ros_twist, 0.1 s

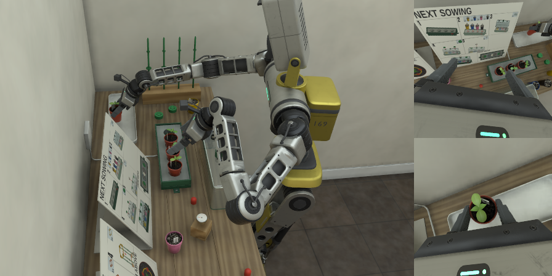R 706 -252 95, 62 0 -78, 0 -100 0, 55. L 410 196 336, 61 -18 -77, -29 -96 0, 110. Base. Camera 358 1216 1231, -3 -76 -65, -100 -1 5

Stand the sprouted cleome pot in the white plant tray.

right_twist: {linear: {x: -0.003, y: -0.002, z: -0.085}, angular: {x: 0.00, y: 0.00, z: 0.00}}
right_gripper: {position: 0.045}
left_twist: {linear: {x: 0.000, y: 0.000, z: 0.000}, angular: {x: 0.00, y: 0.00, z: 0.00}}
left_gripper: {position: 0.110}
cmd_vel: {linear: {x: 0.000, y: 0.000}, angular: {z: 0.00}}
